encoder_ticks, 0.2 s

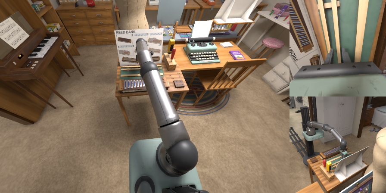R joints -15 72 -26 34 25 71 93, 786 96 815, 10 -1 -99, -99 5 -10, 26. Torso joints 451. Camera 4 143 1452, 57 -5 -82, -10 -100 0
1880,2872,1754,2432,2331,2857,3109,26,451

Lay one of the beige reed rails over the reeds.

1879,2880,1756,2438,2332,2842,3108,26,451
